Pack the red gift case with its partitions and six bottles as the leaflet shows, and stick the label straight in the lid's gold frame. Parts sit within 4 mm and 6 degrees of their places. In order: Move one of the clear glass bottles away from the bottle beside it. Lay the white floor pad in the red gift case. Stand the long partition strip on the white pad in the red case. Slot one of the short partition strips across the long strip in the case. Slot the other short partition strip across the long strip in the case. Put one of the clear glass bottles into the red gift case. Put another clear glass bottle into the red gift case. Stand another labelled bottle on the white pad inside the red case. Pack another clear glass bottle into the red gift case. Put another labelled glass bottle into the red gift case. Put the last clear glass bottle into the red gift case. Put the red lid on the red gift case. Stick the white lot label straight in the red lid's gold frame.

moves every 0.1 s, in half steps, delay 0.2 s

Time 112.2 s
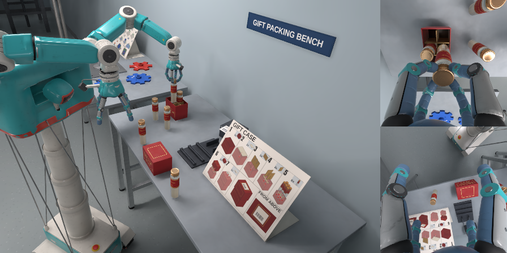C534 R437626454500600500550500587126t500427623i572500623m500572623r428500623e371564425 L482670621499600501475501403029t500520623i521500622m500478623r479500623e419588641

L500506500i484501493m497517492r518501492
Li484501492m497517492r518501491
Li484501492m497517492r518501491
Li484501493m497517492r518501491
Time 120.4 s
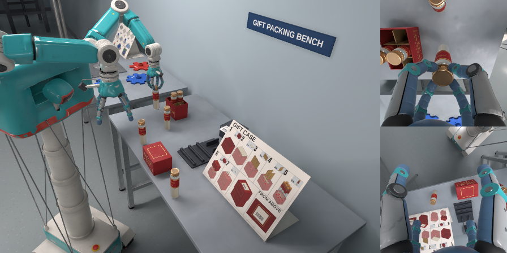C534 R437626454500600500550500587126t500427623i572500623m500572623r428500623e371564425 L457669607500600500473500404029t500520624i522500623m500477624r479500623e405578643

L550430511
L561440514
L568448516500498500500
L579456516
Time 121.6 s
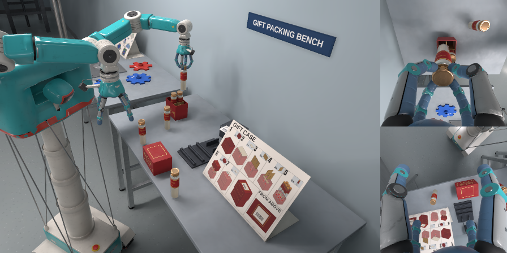C534 R437626454501600500550500587126t500427623i572500623m500572623r428500623e371564425 L498648615500600500474500403029t500520624i522500623m500477624r479500623e428593637

L494560508
L496550506e502502499
L497536503
L496516501i484499493m499519492r518499492
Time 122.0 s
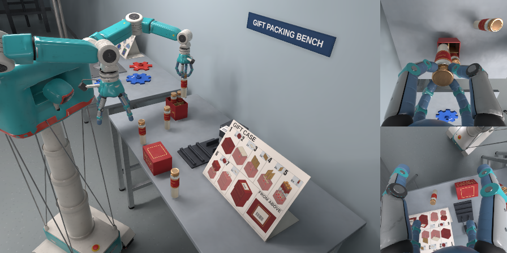C534 R437626455500600500550500587126t500427623i572500623m500572623r428500623e371564425 L497660616500600500474500403029t500520624i522500623m500477624r479500623e428595637

hold
L499496503
Li484499493m499519491r518499491
hold
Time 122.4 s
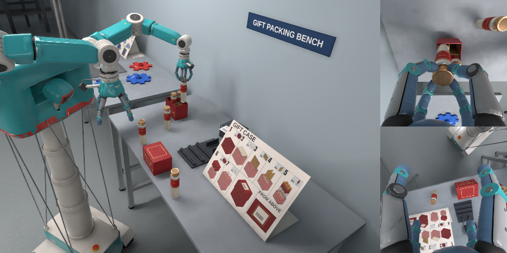C534 R437626454500600500550500587126t500427623i572500623m500572623r428500623e371564425 L497666617500600500474500403029t500520624i522500623m500477624r479500623e429595637

L496500501i484499493m499519491r518499491
L495502504502498499500i484499493m499519492r518499492
L494504506i484499493m499519492r518499492
L496506506502500499500i484499493m499519492r518499492
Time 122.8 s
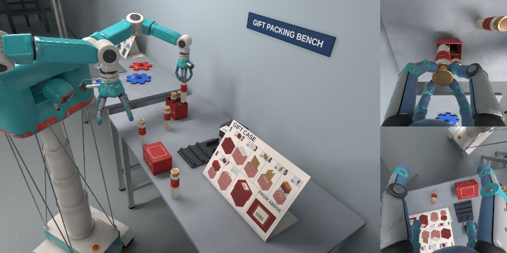C534 R437626454500600500550500587126t500427623i572500623m500572623r428500623e371564425 L497666617500600500474500403029t500520624i522500623m500477623r479500623e429595637

L497508503i484499493m499519492r518499492
L498508501i484499493m499519492r518499492
L500506500i484499493m499519491r518499491
L502502499i484499493m499519491r518499491
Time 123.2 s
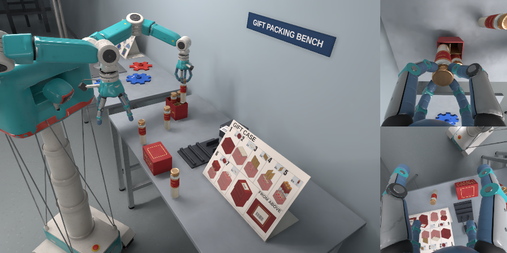C534 R437626454500600500550500587126t500427623i572500623m500572623r428500623e371564425 L496669618500600501475501403029t500520624i522500623m500477624r479500623e429596637

L502502499i484498493m499519491r518498491
L500504500i484498493m499519492r518498492
L496506501i484498493m499519492r518498492
L496508501i484498493m499519492r518498492
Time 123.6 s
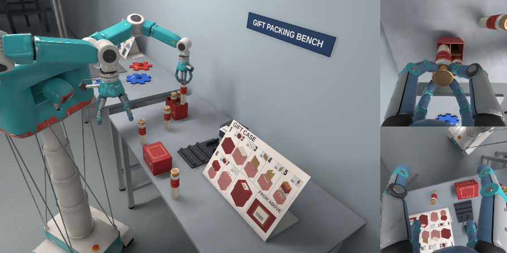C534 R437626454500600500550500587126t500427623i572500623m500572623r428500623e371564425 L497670617500600501475501403029t500520624i522500623m500477624r479500623e429597637

Li484498493m499519492r518498492
Li484498493m499519491r518498491
L498496501i484498493m499519491r518498491
Li484498493m498519491r518498491
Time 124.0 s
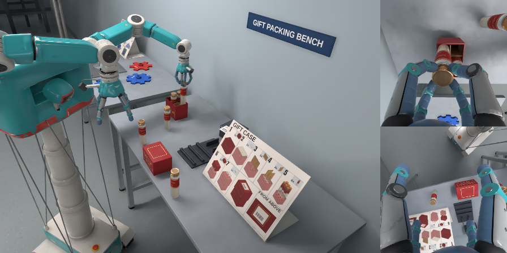C534 R437626454500600500550500587126t500427623i572500623m500572623r428500623e371564425 L497672617500600501475501403029t500520624i522500623m500477624r479500623e430597637

L498500501i484498493m498519492r518498492
L498518501i484498493m498519492r518498492
L498540501i484498493m498519492r518498492
L498556501i484498493m498519492r518498492
L498562501i484498493m498519491r518498491
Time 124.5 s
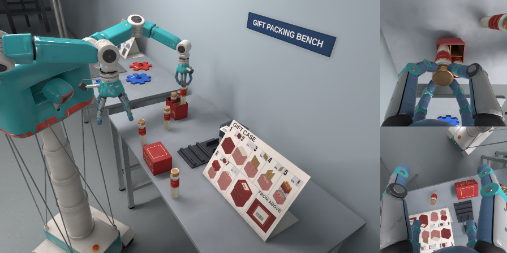C534 R437626454501600500550500587126t500427623i572500623m500572623r428500623e371564425 L497674617500600501475501403029t500520624i522500623m500477624r479500623e430598637

L496552501i484498493m498519491r518498491
L498538501501500502500i484498493m498519491r518498491
L498526501i484498493m498519492r518498492
L498518501i484498493m498519492r518498492
